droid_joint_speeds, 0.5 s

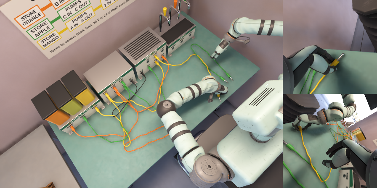R joints 71 95 -64 108 151 -69 -54, 446 -300 148, 12 1 -99, 1 100 1, 19, tips 13 23 104, 18 55 105, 4 55 105. L joints 92 9 -87 91 106 -48 -18, 292 -200 17, 8 -6 -100, 55 83 -1, 19, tips 13 -24 105, 17 -55 106, 3 -55 106. Torso joints 210. Base. Camera 182 357 1104, 36 -17 -92, -64 -76 -10

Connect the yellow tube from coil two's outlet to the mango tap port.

[0.00, 0.00, 0.00, 0.00, 0.00, 0.00, 0.00, 0.77, 0.000, 0.000, 0.000, 0.000, 0.000, 0.000, 0.000, 0.000, 0.000, -0.01, -0.01, -0.01, -0.01, -0.01, 0.00, -0.01, 0.86, 0.000, -0.012, 0.000, 0.000, 0.010, 0.000, 0.000, 0.010, 0.000, 0.000, 0.000, 0.000, 0.000]
